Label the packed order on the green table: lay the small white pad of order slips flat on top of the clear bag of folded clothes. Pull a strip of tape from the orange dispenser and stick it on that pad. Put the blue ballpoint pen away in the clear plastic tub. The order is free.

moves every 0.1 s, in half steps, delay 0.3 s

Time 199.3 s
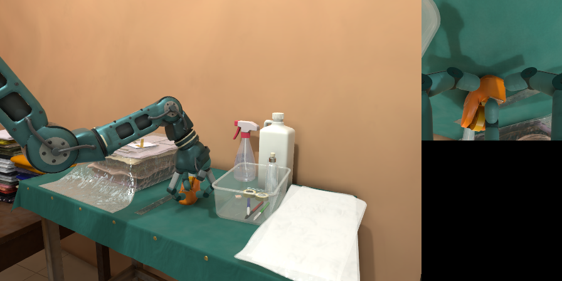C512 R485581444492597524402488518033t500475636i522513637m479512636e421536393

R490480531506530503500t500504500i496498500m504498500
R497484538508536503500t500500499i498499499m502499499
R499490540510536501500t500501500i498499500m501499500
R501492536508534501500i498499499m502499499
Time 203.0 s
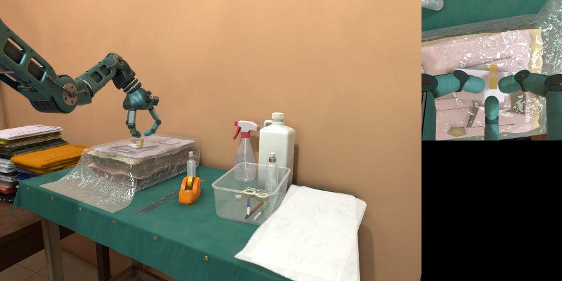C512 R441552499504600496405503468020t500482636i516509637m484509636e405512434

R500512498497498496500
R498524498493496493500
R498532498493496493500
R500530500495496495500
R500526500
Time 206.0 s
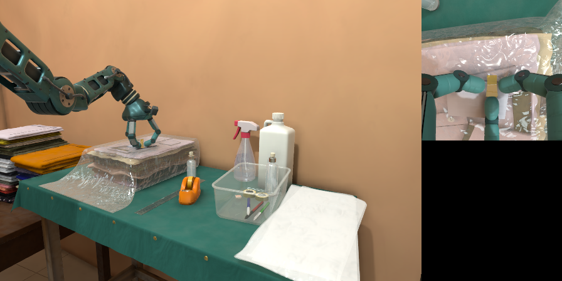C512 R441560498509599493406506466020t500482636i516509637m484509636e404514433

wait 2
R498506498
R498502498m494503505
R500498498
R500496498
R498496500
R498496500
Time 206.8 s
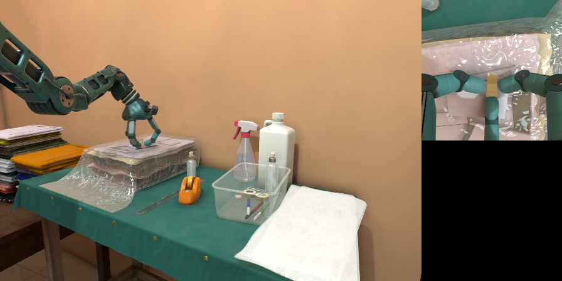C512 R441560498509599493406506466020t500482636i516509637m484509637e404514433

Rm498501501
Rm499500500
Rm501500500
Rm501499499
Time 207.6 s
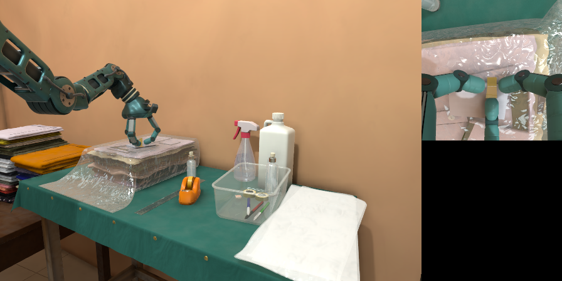C512 R441559498509599492406505466022t500482636i516509637m481511639e404513433

R503500504
R503498504
R504498502
hold
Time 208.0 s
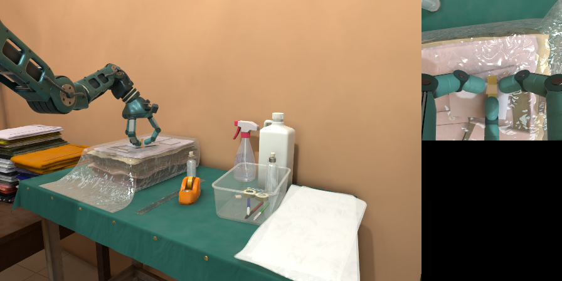C512 R441559498509599492406505465021t500482636i516509637m483510637e404513434

hold
R500500500
hold
R500500500502500500500t500502500i497499500m503499500
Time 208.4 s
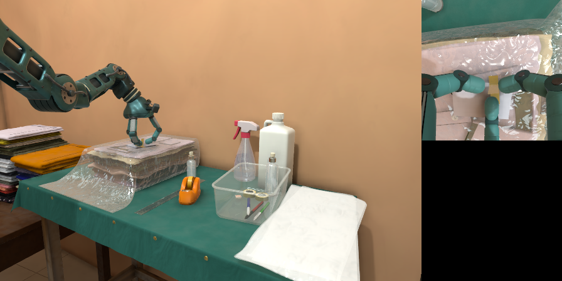C512 R442559499509599492406505466021t500482636i516509637m483510637e404512434

R503502494507494507500t500501500i498499499m502499499
R504502488511490511500t500503498i496497497m504497497
R504502488509492509500t500499500i499500500m501500500
Rt500501499i498499499m502499499
R500500500t500501501i500500501m500500501
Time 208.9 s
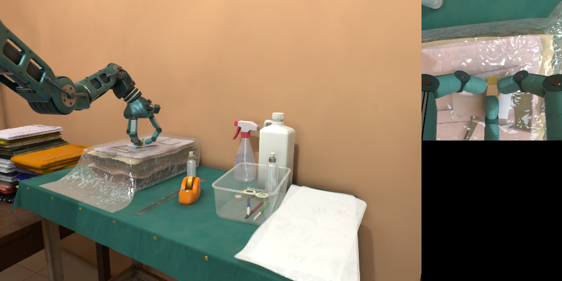C512 R442559499506600495407504463017t500483636i514508636m485509636e405513433

Rt500501500i499499500m501499500
Rt500502499i497498498m503498498
Rt500501500i500500501m500500501
R500500500t500501501i501501501m500500501
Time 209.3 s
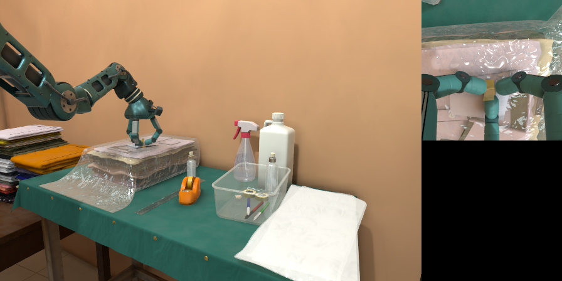C512 R442559498503600498408502461014t500484636i512507635m487508635e406517430

R495500505
R491500511498498502500
R488500513
R486500512
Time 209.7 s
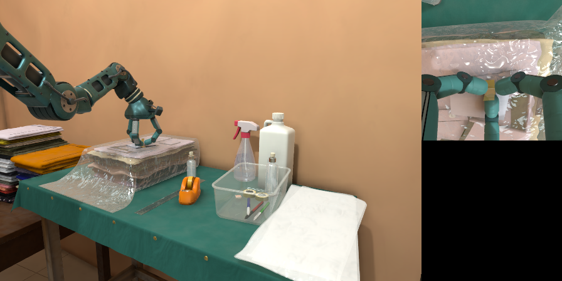C512 R442559498503600498408502461012t500485636i512507636m487507636e406516430

R486500512
R488498515
R488500515
R488500515502500500500
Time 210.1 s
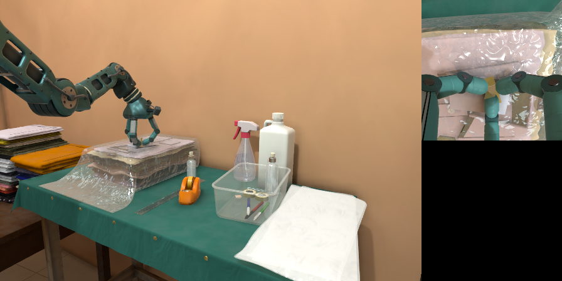C512 R440559500503600497408501460012t500486636i512507636m487507636e405514432

R488500513
R489498511
hold
R498500502
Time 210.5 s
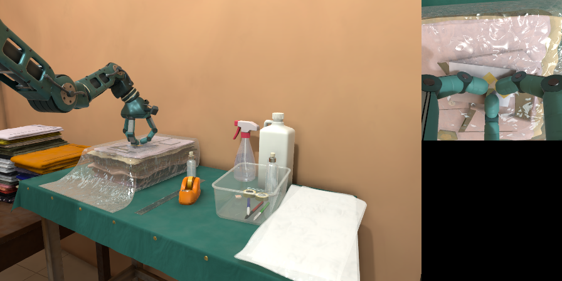C512 R437559503503600498408501460012t500486636i512507636m487507636e404512434

hold
hold
R502492500506500499500
R502484500510500497500
R502478498514500498500
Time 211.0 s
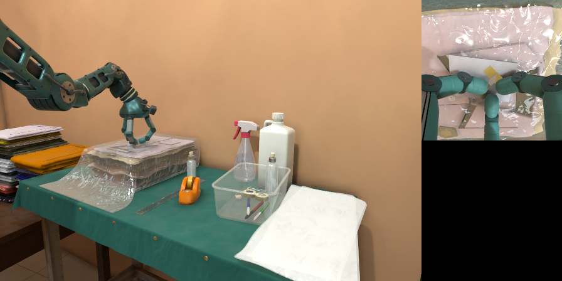C512 R436559504503600498408502460012t500486636i512507636m487507636e403511435

R502474498514500498500
R506476499514500498500
R510480501512500500500
R512488502508500499500
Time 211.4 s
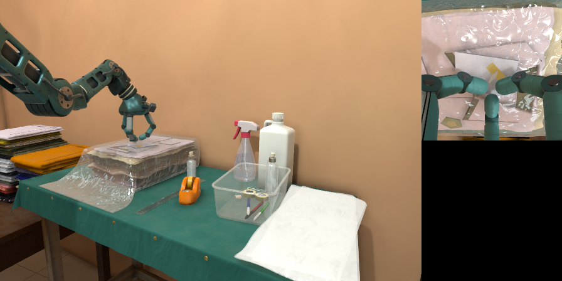C512 R437556505504600506408506461012t500486636i512507636m487507636e403514433

R514494502
R512502500
R510506501
R508510501
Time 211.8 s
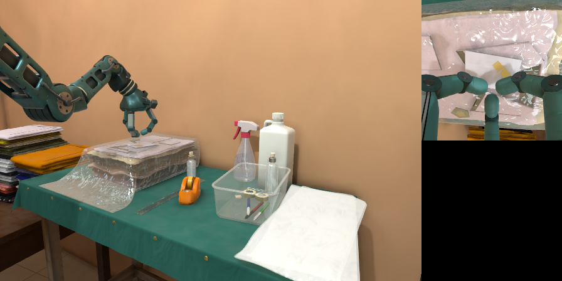C512 R438552505505599513408510461012t500486636i512507636m487507636e404517430

R510510501
R512512500
R512514502
R510514501
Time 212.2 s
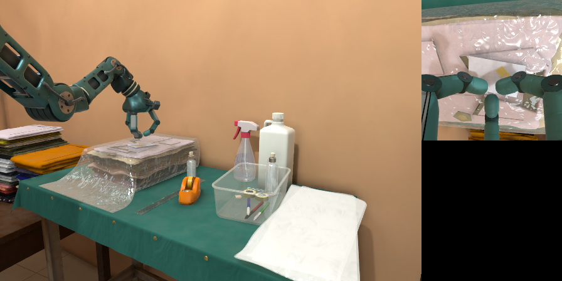C512 R441553505505599513408510461012t500486636i512507636m487507636e405517430

R508514501
hold
hold
hold
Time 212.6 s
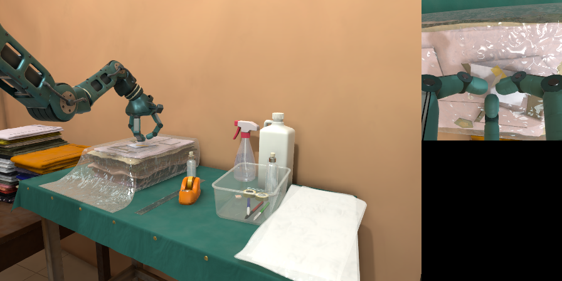C512 R443556505505599513408510461012t500486636i512507636m487507636e406517430

R498492500t500495500i504502500m496502500
R498484500
R498476502
R500476500
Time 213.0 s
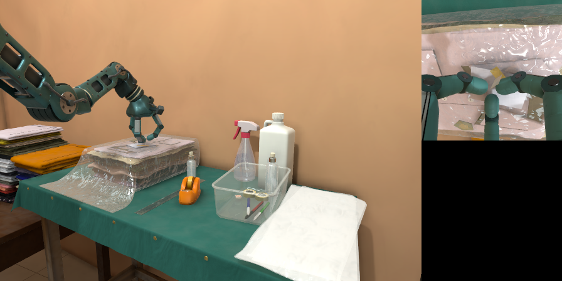C512 R443557505505599513408510461013t500485636i513507636m487507636e406517429

R505482491494496503500
R510492483485494506500
R513496477481494508500
R511500477483494506500
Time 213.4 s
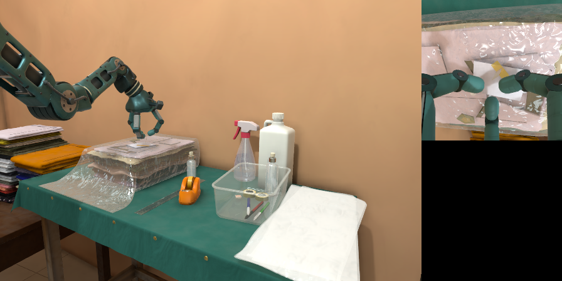C512 R443552505505599513408510461021t500481636i516509636m484509636e406516430

R506502485489496505500
R503506494
R500510500
R500514500
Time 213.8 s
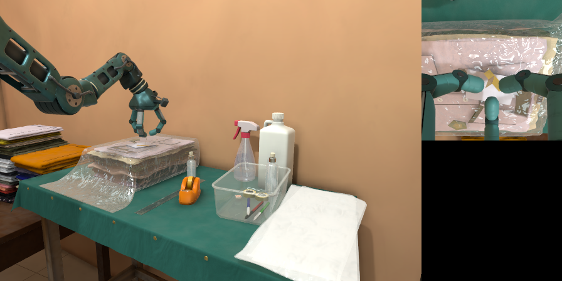C512 R445552501500600502410501456021t500481636i516509636m484509636e409513432

R500518500
R500518500
R500514500
R500510500
